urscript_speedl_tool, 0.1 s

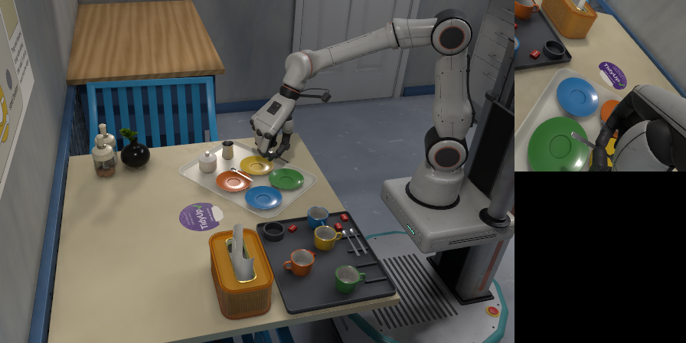R 81 833 1285, 7 100 6, -75 9 -66, 0, tips 25 55 154, 27 75 156, 9 63 96, -15 58 85, -31 57 77. Base. Camera 1655, 2 57 82, 100 -3 0

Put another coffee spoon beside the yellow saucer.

speedl(in_tool([-0.203, -0.055, 0.074, 0.03, -0.05, -0.28]), a=5)
rq_move(255)
set_thumb([0.000, 0.000, 0.000])
set_index([0.000, 0.000, 0.000])
set_middle([0.000, 0.000, 0.000])
set_ring([0.000, 0.000, 0.000])
set_little([0.000, 0.000, 0.000])
set_base([0.000, 0.000, 0.00])
